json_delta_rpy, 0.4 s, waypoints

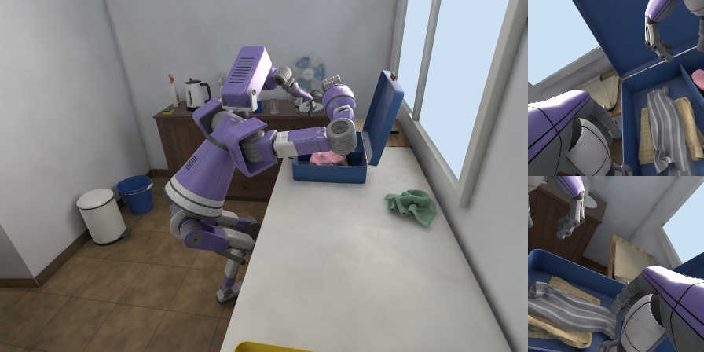R 530 -119 192, -1 0 -100, 85 53 -1, 38, tips 15 20 125, 21 73 126, 4 73 125, -13 74 122. L 508 78 191, 0 0 -100, -93 36 1, 38, tips 15 -21 124, 21 -73 126, 4 -73 125, -13 -74 121. Base. Camera -360 -1135 690, 39 78 -49, 87 -48 -7

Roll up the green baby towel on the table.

{"right": {"position": {"x": -1.6, "y": -1.4, "z": 0.7}, "rotation": {"roll": 0.1, "pitch": -0.1, "yaw": 0.0}, "grip": 0.40, "thumb": {"thumb_x": 0.1, "thumb_y": -0.3, "thumb_z": 0.0}, "index": {"index_x": 0.0, "index_y": 0.3, "index_z": 0.0}, "middle": {"middle_x": 0.0, "middle_y": -0.2, "middle_z": 0.3}, "ring": {"ring_x": 0.0, "ring_y": 0.1, "ring_z": 0.0}}, "left": {"position": {"x": -2.0, "y": -1.9, "z": 1.2}, "rotation": {"roll": 0.1, "pitch": -0.1, "yaw": 0.0}, "thumb": {"thumb_x": 0.1, "thumb_y": 0.5, "thumb_z": 0.0}, "index": {"index_x": 0.0, "index_y": -0.1, "index_z": 0.0}, "middle": {"middle_x": 0.0, "middle_y": -0.1, "middle_z": 0.0}, "ring": {"ring_x": 0.0, "ring_y": -0.1, "ring_z": 0.0}}, "base": {"forward": -50.9, "left": -38.8, "turn_left": -5.5}}
